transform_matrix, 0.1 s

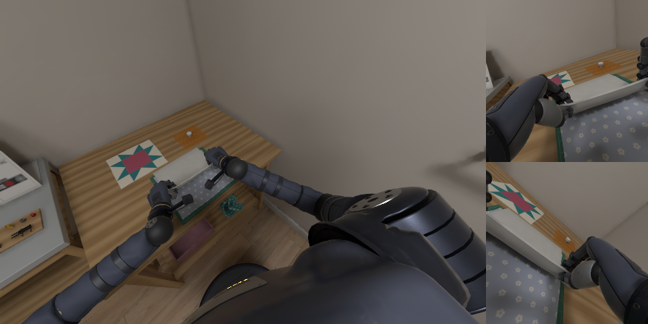R 577 -123 842, 43 4 -90, 87 25 42, 0, tips 15 36 125, 21 51 126, 4 52 126, -13 47 121, -28 49 109. L 525 51 842, 48 -31 -82, -87 -25 -42, 0, tips 14 -43 123, 21 -59 125, 4 -57 124, -13 -54 122, -28 -56 109. Base. Camera 117 -36 1405, 56 -30 -78, -47 -88 0
right matrix: -0.240 0.871 0.429 0.577 0.968 0.247 0.041 -0.123 -0.070 0.425 -0.903 0.842; gripper: 0.000; thumb: 0.015 0.036 0.125; index: 0.021 0.051 0.126; middle: 0.004 0.052 0.126; ring: -0.013 0.047 0.121; little: -0.028 0.049 0.109
left matrix: 0.075 -0.874 0.481 0.525 -0.916 -0.251 -0.314 0.051 0.395 -0.417 -0.819 0.842; gripper: 0.000; thumb: 0.014 -0.043 0.123; index: 0.021 -0.059 0.125; middle: 0.004 -0.057 0.124; ring: -0.013 -0.054 0.122; little: -0.028 -0.056 0.109
base: 0.000 0.000 0.000

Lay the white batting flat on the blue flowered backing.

right matrix: -0.237 0.853 0.465 0.557 0.969 0.242 0.051 -0.129 -0.069 0.463 -0.884 0.814; thumb: 0.016 0.053 0.120; index: 0.020 0.044 0.123; middle: 0.005 0.046 0.124; ring: -0.013 0.048 0.121; little: -0.028 0.050 0.109
left matrix: 0.058 -0.854 0.517 0.507 -0.920 -0.247 -0.305 0.046 0.388 -0.458 -0.800 0.814; thumb: 0.016 -0.048 0.121; index: 0.021 -0.053 0.123; middle: 0.004 -0.056 0.124
